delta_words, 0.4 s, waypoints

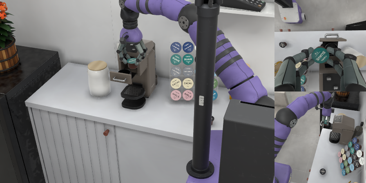R -58 779 1472, 0 100 0, -93 0 37, 35, tips 19 -25 146, 18 25 146, -18 26 147, -18 -25 146. Camera 1069, -3 54 84, 100 5 0

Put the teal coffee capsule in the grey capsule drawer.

R left 41 up 3 away 21 tipaway 0 close 15t500505499i500494498m500493498r500505499
